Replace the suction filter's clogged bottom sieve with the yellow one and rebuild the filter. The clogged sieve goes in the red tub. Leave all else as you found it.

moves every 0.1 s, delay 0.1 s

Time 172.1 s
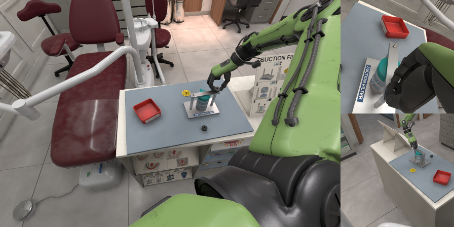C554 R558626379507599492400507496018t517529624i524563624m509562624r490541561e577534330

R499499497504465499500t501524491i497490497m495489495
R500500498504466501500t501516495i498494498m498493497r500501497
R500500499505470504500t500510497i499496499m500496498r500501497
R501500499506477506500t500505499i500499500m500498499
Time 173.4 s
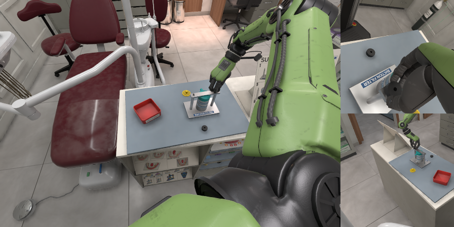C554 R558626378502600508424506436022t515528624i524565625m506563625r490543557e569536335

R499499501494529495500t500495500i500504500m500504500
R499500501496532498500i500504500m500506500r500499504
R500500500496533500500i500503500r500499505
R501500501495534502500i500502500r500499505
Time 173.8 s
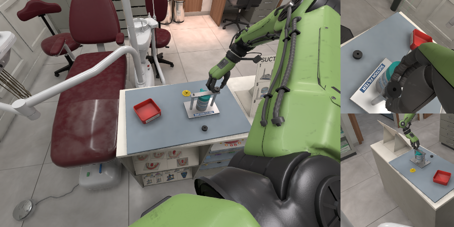C554 R558626378510599497405509470031t515523624i524570625m506568625r490542558e573534333

R501500502493535503500r500499505
R501500502491534503500m500501500r500499504
R501500502490531503500
R501500501491526504500
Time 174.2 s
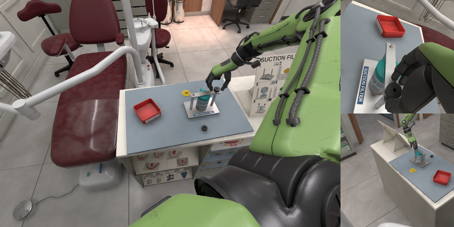C554 R558625379500598481404505527035t515522624i524571625m506572625r490540565e584535327

R500501500495515503500
hold
hold
Rt500504500i500496500m500496500
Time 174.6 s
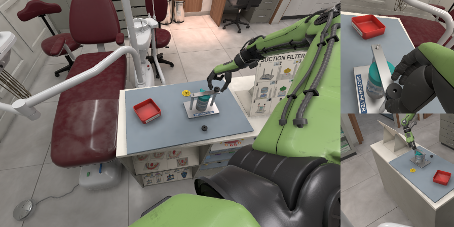C554 R557626379493597476410505544035t515522624i524572625m506572625r490540566e586536325

Rt500505500m500495500
Rt500505500i500496500m500495500
R500500500500499499500t500499500i500496500m500495500
R500500500501498499500t500505499i500498500m500498499
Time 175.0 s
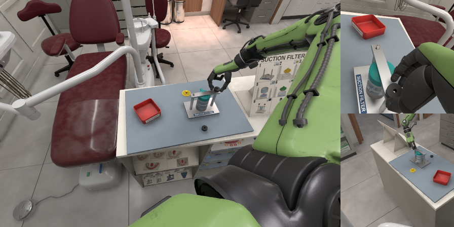C554 R557626379493597476410505544028t515525624i524568625m506568625r490540566e586536325

R499499500t502520494i499492498m500492497r500500498
R499499500501499500500t504538484i498483494m499484492r500500497
R499499500501496499500t506547475i497478491m499479490r500500497
R498499499504488498500t505542479i497481492m499482491r500500497
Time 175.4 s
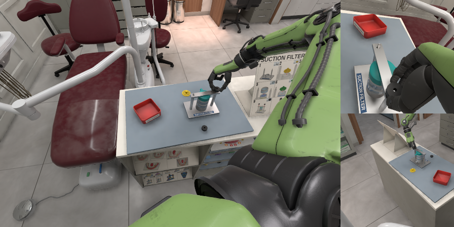C554 R558626379494597477409505542019t516529624i523563624m506563624r490540564e586536325

R497498499507479497500t504539481i497481493m500482492r500500497
R497498499509472497500t503534485i497485495m501486494
R497499498509467497500t502528489i498488496m501489496r500500497
R497499498508465497500t501521493i498492497m501492497
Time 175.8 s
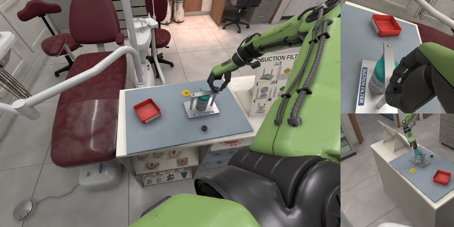C554 R558626378504599487401506509018t516530624i524563625m505562624r490540560e580534329

R498499499506465497500t500515496i499495499m501495498r500501497
R499499499505465499500t499511497i499497499m501497498
R499500499504466501500t499508498i500498500m501498499r500501498
R500500499505470504500t498507498i500498500m500498499r500501499
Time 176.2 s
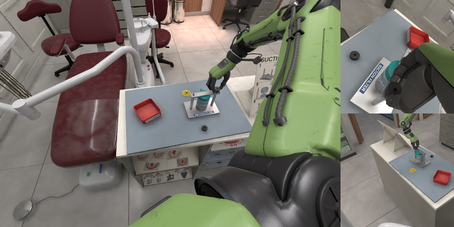C554 R558626378510600499407509465020t516528624i523564625m506563625r490541557e573534333

R501500500506476506500t499511497i499496499m500495498r500502499
R501500500504486505500t499516495i499493498m500493497
Rt499518494i499491497m500491496
Rt500521493i499490497m499490496
